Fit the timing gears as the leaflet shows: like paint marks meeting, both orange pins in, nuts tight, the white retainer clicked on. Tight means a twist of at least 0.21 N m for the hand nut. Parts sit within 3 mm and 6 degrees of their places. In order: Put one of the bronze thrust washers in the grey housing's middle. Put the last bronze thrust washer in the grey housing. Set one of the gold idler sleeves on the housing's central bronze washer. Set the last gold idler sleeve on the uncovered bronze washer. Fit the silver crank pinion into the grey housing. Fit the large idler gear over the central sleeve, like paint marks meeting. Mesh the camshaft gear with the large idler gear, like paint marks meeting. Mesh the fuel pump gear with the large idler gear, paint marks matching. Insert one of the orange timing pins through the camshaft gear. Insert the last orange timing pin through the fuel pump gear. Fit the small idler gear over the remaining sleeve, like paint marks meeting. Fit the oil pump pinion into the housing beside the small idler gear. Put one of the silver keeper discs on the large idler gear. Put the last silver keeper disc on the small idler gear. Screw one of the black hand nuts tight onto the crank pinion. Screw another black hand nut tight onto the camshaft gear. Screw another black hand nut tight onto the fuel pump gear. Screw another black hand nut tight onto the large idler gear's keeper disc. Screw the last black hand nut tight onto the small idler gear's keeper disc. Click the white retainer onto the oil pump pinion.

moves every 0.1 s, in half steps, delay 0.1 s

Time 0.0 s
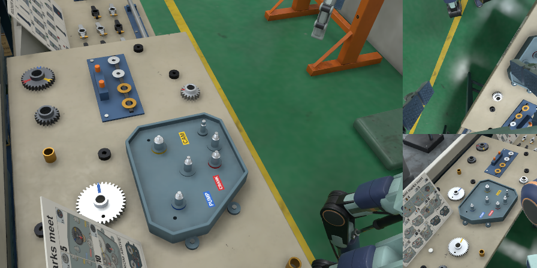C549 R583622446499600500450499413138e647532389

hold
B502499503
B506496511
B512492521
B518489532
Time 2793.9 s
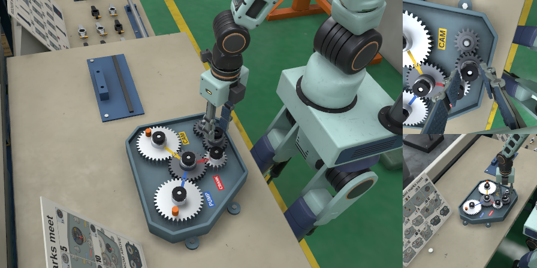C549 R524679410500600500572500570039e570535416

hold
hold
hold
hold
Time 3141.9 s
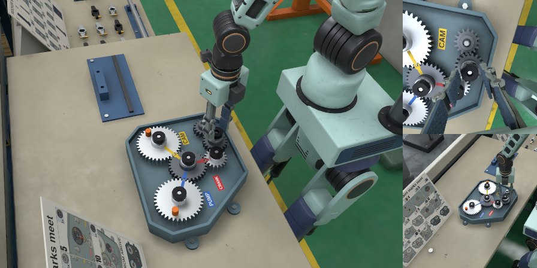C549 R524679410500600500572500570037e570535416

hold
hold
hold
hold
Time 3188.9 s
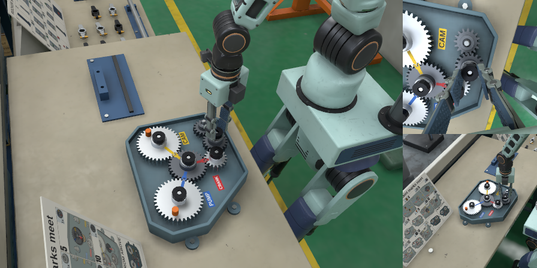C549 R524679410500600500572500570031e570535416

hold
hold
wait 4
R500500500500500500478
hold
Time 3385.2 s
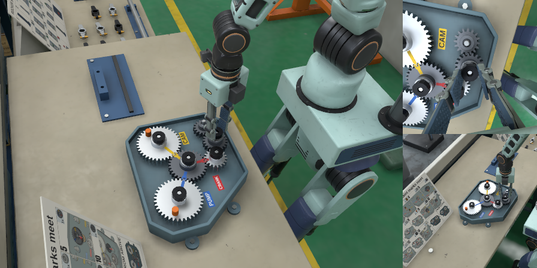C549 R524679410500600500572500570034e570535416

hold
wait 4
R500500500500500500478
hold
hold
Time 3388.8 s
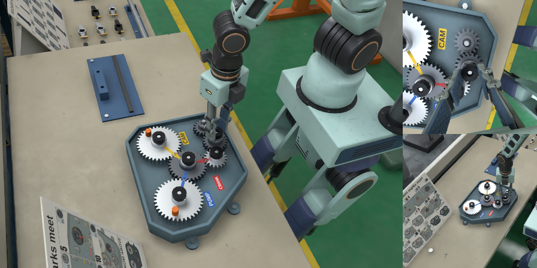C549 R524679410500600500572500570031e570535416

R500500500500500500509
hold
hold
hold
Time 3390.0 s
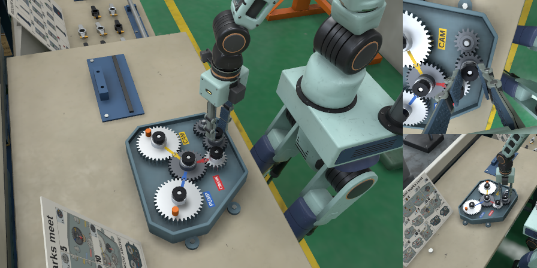C549 R524679410500600500572500570032e570535416

hold
hold
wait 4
R500500500500500500514
R500500500500500500509
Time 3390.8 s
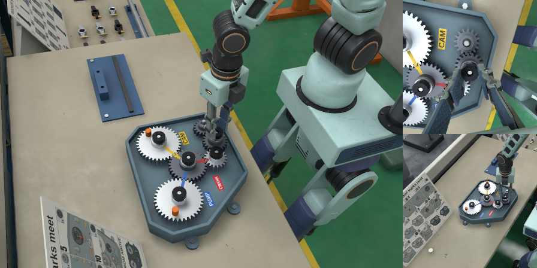C549 R524679410500600500572500570031e570535416

hold
hold
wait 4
R500500500500500500478
hold
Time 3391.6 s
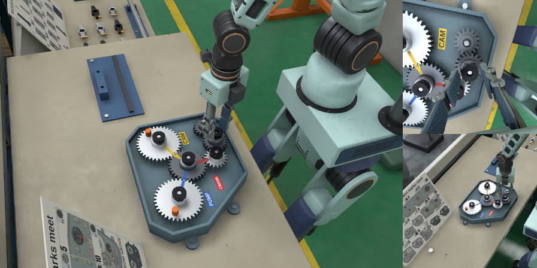C549 R524679410500600500572500570040e570535416

hold
hold
hold
hold
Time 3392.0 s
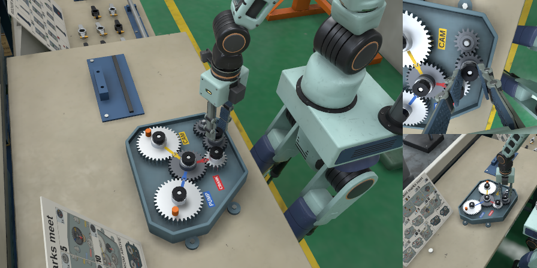C549 R524679410500600500572500570032e570535416

hold
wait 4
R500500500500500500515
R500500500500500500509
hold
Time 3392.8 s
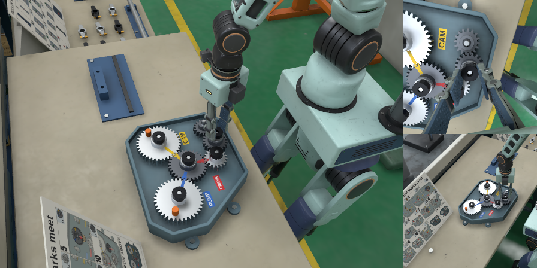C549 R524679410500600500572500570034e570535416

hold
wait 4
R500500500500500500478
hold
hold
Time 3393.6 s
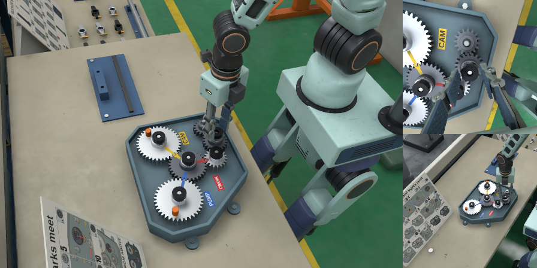C549 R524679410500600500572500570039e570535416

hold
hold
hold
hold
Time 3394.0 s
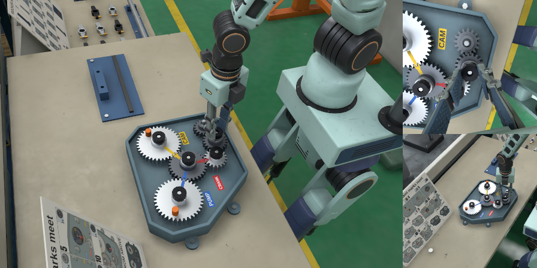C549 R524679410500600500572500570031e570535416

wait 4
R500500500500500500515
R500500500500500500509
hold
hold
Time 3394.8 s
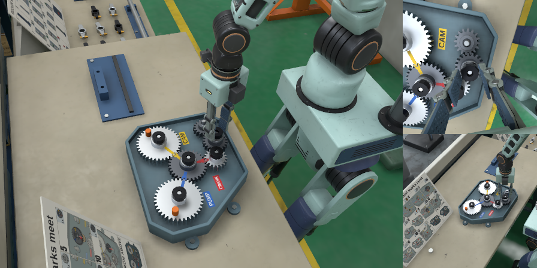C549 R524679410500600500572500570041e570535416

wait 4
R500500500500500500478
hold
hold
hold
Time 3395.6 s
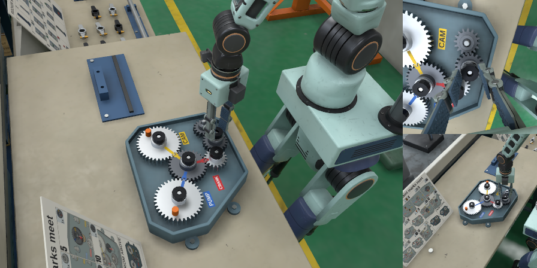C549 R524679410500600500572500570033e570535416

hold
hold
hold
hold
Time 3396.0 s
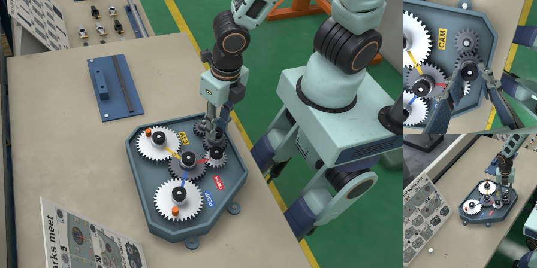C549 R524679410500600500572500570031e570535416

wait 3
R500500500500500500514
R500500500500500500509
hold
hold
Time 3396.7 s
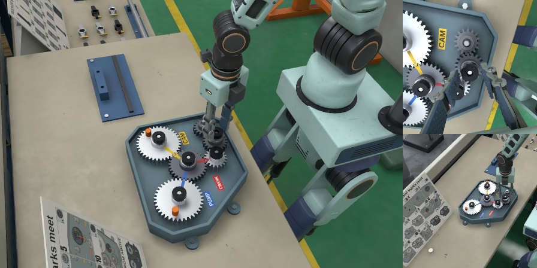C549 R524679410500600500572500570041e570535416

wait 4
R500500500500500500478
hold
hold
hold
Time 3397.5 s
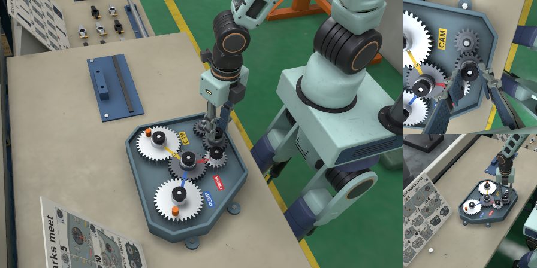C549 R524679410500600500572500570032e570535416

hold
hold
hold
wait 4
R500500500500500500514
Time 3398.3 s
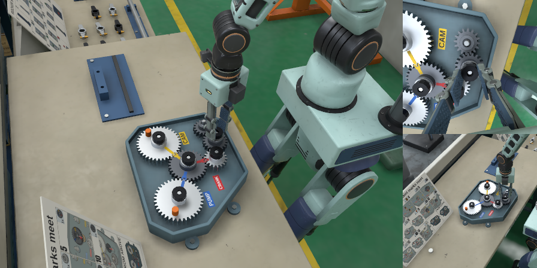C549 R524679410500600500572500570031e570535416

R500500500500500500509
hold
hold
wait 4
R500500500500500500478
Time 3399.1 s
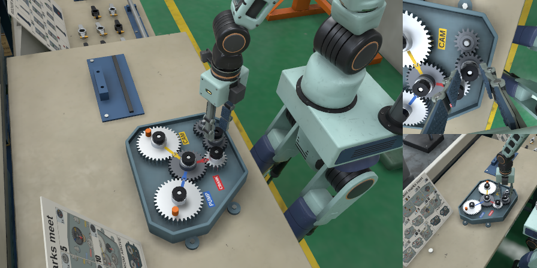C549 R524679410500600500572500570040e570535416

hold
hold
hold
hold
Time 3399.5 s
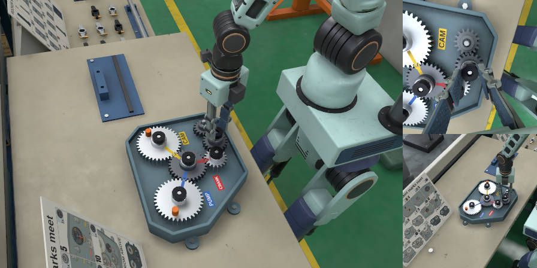C549 R524679410500600500572500570032e570535416

hold
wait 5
R500500500500500500515
R500500500500500500509
hold
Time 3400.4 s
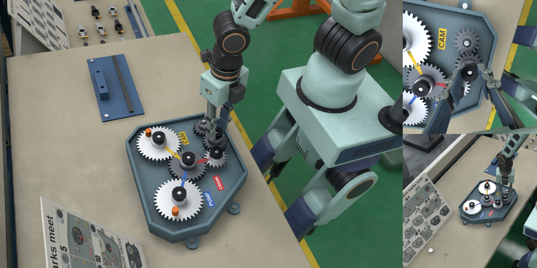C549 R524679410500600500572500570032e570535416

hold
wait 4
R500500500500500500478
hold
hold
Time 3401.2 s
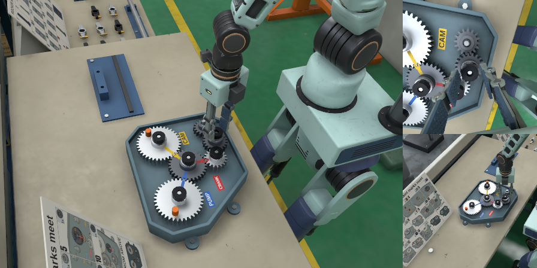C549 R524679410500600500572500570040e570535416

hold
hold
hold
hold
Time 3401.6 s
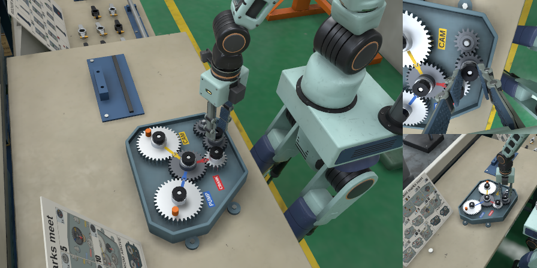C549 R524679410500600500572500570031e570535416

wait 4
R500500500500500500515
R500500500500500500509
hold
hold
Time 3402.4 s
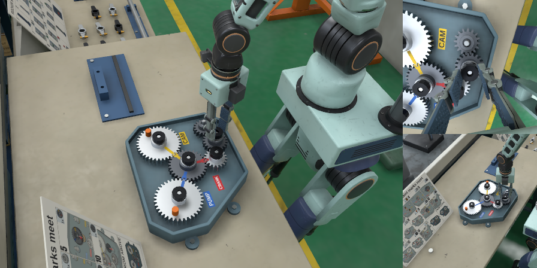C549 R524679410500600500572500570038e570535416

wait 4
R500500500500500500478
hold
hold
hold
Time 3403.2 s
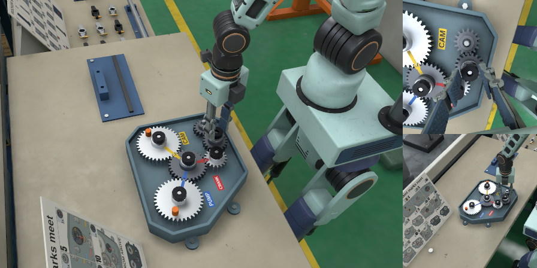C549 R524679410500600500572500570033e570535416

hold
hold
hold
hold
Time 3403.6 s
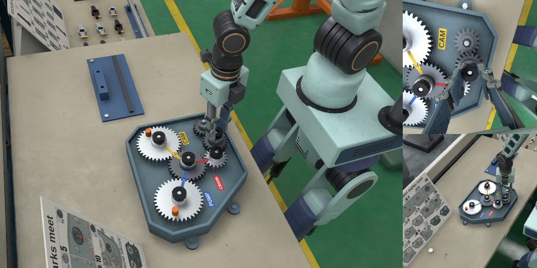C549 R524679410500600500572500570031e570535416

hold
hold
hold
R500500500500500500515
R500500500500500500509
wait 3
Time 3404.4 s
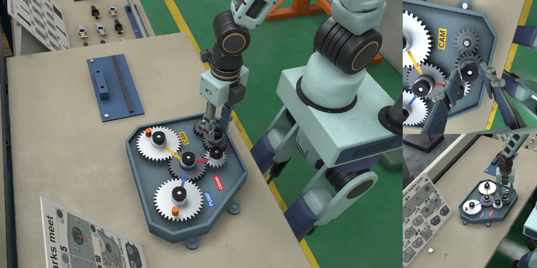C549 R524679410500600500572500570040e570535416

hold
hold
hold
R500500500500500500478
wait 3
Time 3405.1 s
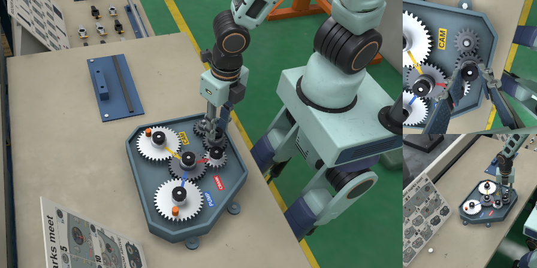C549 R524679410500600500572500570032e570535416

hold
hold
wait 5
R500500500500500500514
R500500500500500500509
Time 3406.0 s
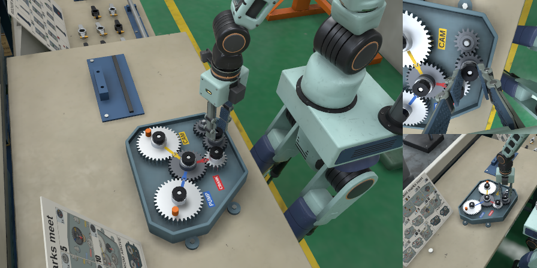C549 R524679410500600500572500570031e570535416

hold
hold
hold
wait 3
R500500500500500500478
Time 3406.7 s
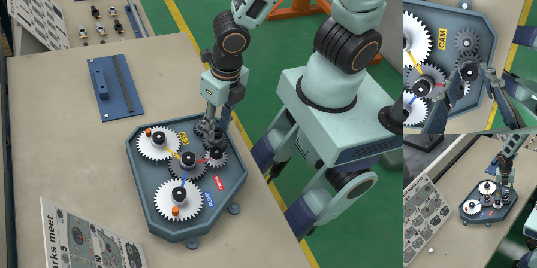C549 R524679410500600500572500570040e570535416

hold
hold
hold
hold
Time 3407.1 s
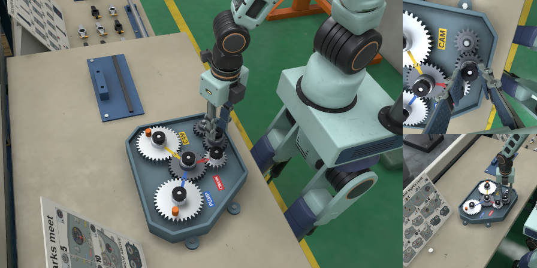C549 R524679410500600500572500570032e570535416

hold
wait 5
R500500500500500500514
R500500500500500500509
hold
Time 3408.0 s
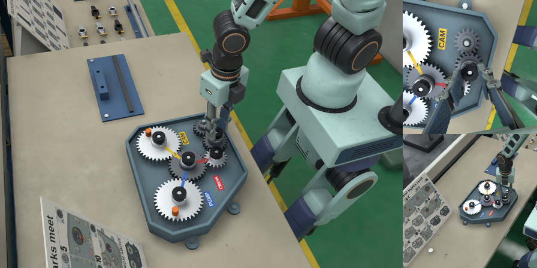C549 R524679410500600500572500570032e570535416

hold
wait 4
R500500500500500500478
hold
hold
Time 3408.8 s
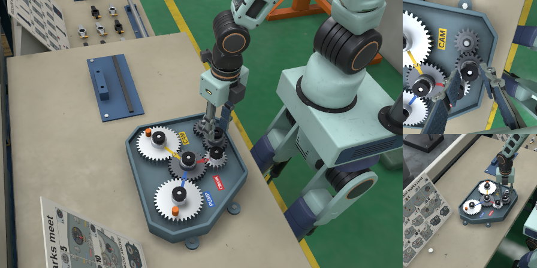C549 R524679410500600500572500570038e570535416

hold
hold
hold
hold
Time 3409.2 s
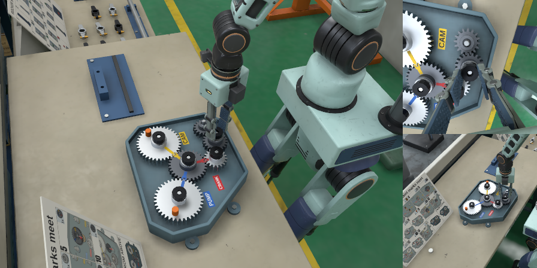C549 R524679410500600500572500570031e570535416

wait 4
R500500500500500500515
R500500500500500500509
hold
hold
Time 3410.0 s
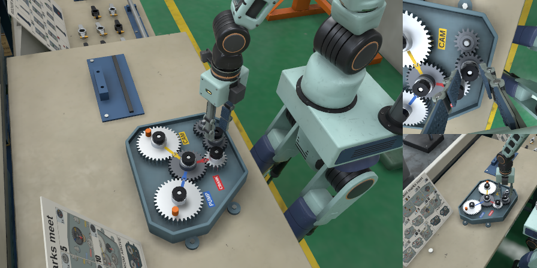C549 R524679410500600500572500570044e570535416

hold
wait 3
R500500500500500500478
hold
hold
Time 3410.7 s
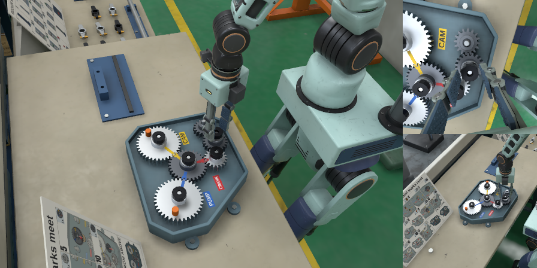C549 R524679410500600500572500570038e570535416

hold
hold
hold
hold
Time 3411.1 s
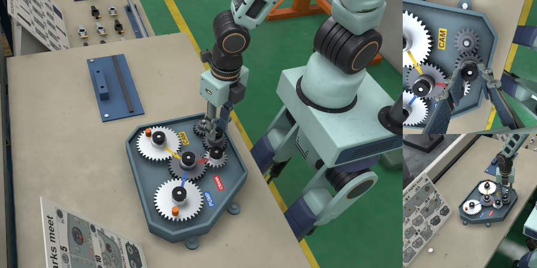C549 R524679410500600500572500570031e570535416

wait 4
R500500500500500500515
R500500500500500500509
hold
hold
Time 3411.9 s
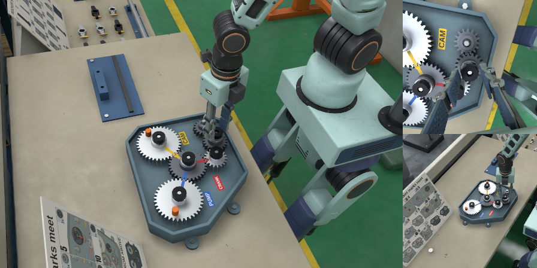C549 R524679410500600500572500570041e570535416

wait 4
R500500500500500500478
hold
hold
hold
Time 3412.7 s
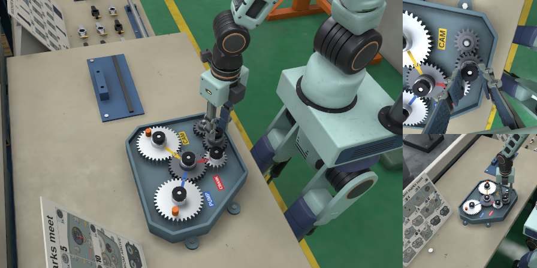C549 R524679410500600500572500570032e570535416

hold
hold
hold
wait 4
R500500500500500500514
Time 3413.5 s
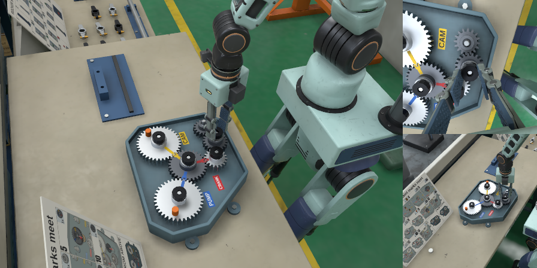C549 R524679410500600500572500570031e570535416

R500500500500500500509
hold
hold
hold
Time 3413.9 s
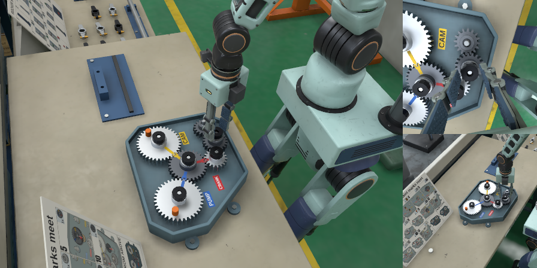C549 R524679410500600500572500570040e570535416

hold
hold
hold
R500500500500500500478
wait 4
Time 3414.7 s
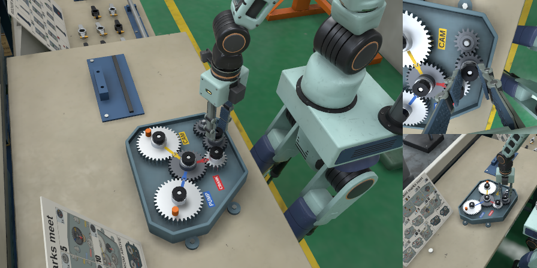C549 R524679410500600500572500570032e570535416

hold
hold
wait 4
R500500500500500500514
R500500500500500500509
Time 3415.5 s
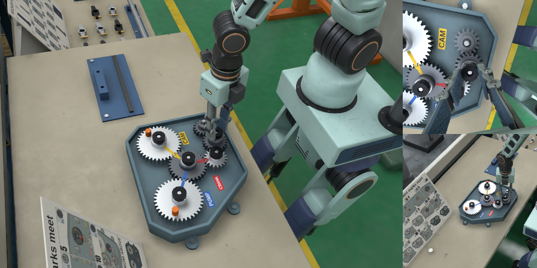C549 R524679410500600500572500570031e570535416

hold
hold
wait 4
R500500500500500500478
hold
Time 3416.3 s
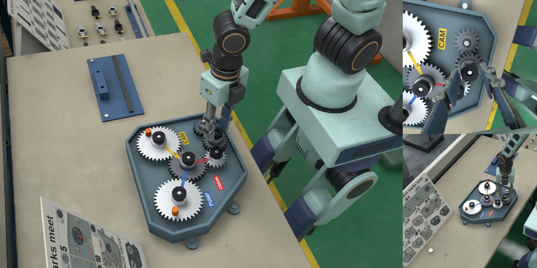C549 R524679410500600500572500570040e570535416

hold
hold
hold
hold
